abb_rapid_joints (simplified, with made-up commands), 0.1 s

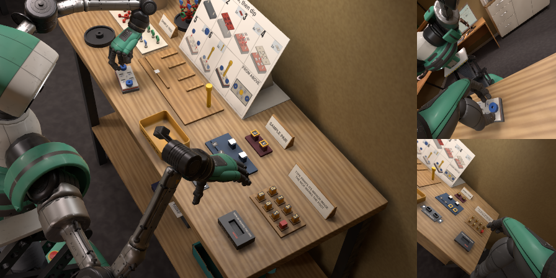R joints -48 77 107 112 95 -99 10, 365 -472 262, 0 0 -100, 100 0 0, 96, tips 15 -12 123, 21 106 124, 4 106 125, -13 107 122, -28 104 102. L joints 118 30 -119 58 130 -115 -151, 533 252 52, -2 1 -100, 100 6 -2, 30, tips 15 -25 125, 24 -69 126, 6 -70 125, -10 -41 64, -22 -39 57. Torso joints 178. Base. Camera -128 -1064 1292, 41 52 -75, 79 -61 1
T_ROB_R: MoveAbsJ [-47.7,77.4,106.9,111.7,95.2,-99.1,9.8], v10, fine, tool0;
T_ROB_R: g_MoveTo 96.0;
T_ROB_R: Set_thumb [14.9,-12.0,123.1];
T_ROB_R: Set_index [21.1,105.6,124.2];
T_ROB_R: Set_middle [3.9,106.3,125.3];
T_ROB_R: Set_ring [-12.6,106.7,121.6];
T_ROB_R: Set_little [-28.2,104.4,102.2];
T_ROB_L: MoveAbsJ [117.6,29.6,-118.5,57.5,129.7,-114.7,-151.3], v10, fine, tool0;
T_ROB_L: g_MoveTo 29.9;
T_ROB_L: Set_thumb [15.0,-24.6,124.7];
T_ROB_L: Set_index [24.1,-69.2,125.7];
T_ROB_L: Set_middle [6.4,-69.7,125.4];
T_ROB_L: Set_ring [-9.8,-40.8,64.2];
T_ROB_L: Set_little [-21.7,-39.3,56.9];
Set_torso [178.3];
Set_base [0.0,0.0,0.0];

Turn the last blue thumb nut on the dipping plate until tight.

T_ROB_R: MoveAbsJ [-47.7,77.4,106.8,111.8,95.2,-99.0,9.8], v10, fine, tool0;
T_ROB_L: MoveAbsJ [117.2,35.6,-116.8,58.7,137.9,-107.0,-129.4], v300, fine, tool0;
T_ROB_L: g_MoveTo 32.1;
T_ROB_L: Set_thumb [14.6,-22.9,123.9];
T_ROB_L: Set_index [24.0,-70.1,125.7];
T_ROB_L: Set_middle [6.3,-70.7,125.6];
T_ROB_L: Set_ring [-9.8,-40.6,65.5];
T_ROB_L: Set_little [-21.7,-39.3,58.9];
Set_base [-0.1,0.0,0.0];
